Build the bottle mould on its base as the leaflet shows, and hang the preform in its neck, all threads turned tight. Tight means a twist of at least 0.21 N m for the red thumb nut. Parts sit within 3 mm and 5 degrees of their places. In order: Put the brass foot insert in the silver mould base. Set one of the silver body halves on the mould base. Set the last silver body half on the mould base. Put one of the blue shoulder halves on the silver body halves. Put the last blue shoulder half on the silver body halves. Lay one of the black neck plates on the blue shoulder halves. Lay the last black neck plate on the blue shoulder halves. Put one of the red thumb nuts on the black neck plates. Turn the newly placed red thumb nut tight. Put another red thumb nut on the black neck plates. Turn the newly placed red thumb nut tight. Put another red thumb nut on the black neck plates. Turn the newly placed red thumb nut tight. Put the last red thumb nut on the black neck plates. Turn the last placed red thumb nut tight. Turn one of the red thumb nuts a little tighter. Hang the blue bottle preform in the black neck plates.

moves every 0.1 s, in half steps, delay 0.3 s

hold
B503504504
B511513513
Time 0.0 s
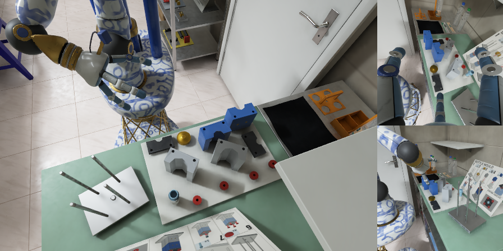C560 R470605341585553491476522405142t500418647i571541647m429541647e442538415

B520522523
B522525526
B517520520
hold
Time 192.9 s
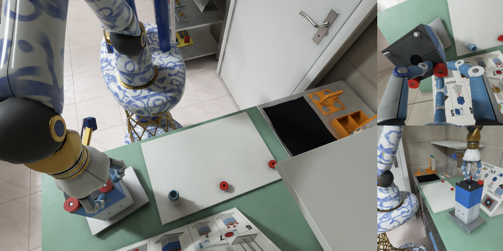C560 R458613278500600500594500467036t500474646i522513646m478513647e450534357

R500500500498380499500t500504500i496498500m504497500
R500500500498382499500t500504500e476502500
R500498500498380499500t500504500i496498500m504498500
R498498499498404499500t500504500i496498500m501500500
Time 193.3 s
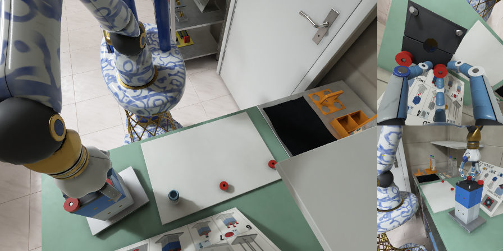C560 R457613278500600500590500543036t500474646i522513646m478513647e447534356

R499500502500490500500t500504500i499499500
R500500500500576500500t500501500m503499499
R500500500502614501500t500507496i490494495m513493494
R500500500502620501500t500514493i480490489m520487489
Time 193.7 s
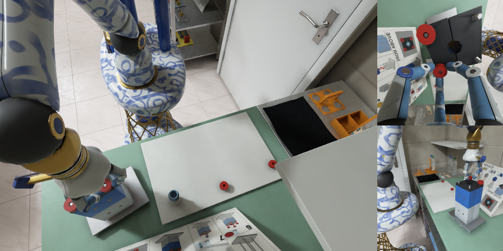C560 R458613278500600500518500598027t500479646i518511647m480510647e442535356

R500500500500620500500t500519490i475488485m525484484
R500500500500620500500t500518491m523483485
R498500499502618501500
R498498499502618501500m522483485
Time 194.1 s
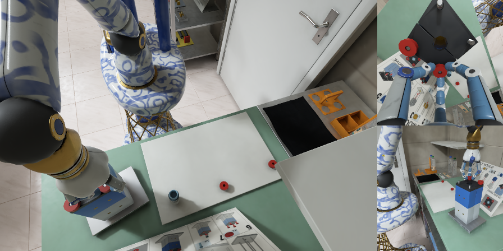C560 R458613278500600500577500564024t500481646i517509646m483511646e446534356

R498498499500620500500
R498500499500620500500
R498498499500618500500
R498498499500620500500m521482486
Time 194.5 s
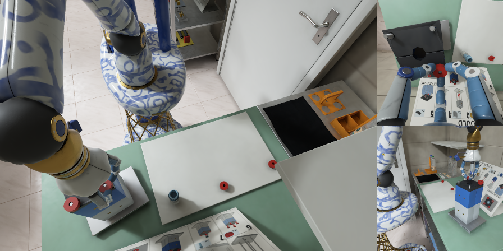C560 R458613278500600500598500480022t500482646i517510646m483511646e449534357

R498500499500620500500
R498500499500620500500
R496498498500620500500
R496498498500620500500
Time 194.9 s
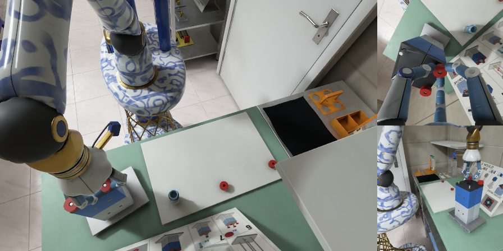C560 R458613278500600500555500416022t500481646i517510646m483511646e453533357

R497500501500618500500
R497500501500620500500
R497498501500620500500i477490487m520483486
R497498501500618500500
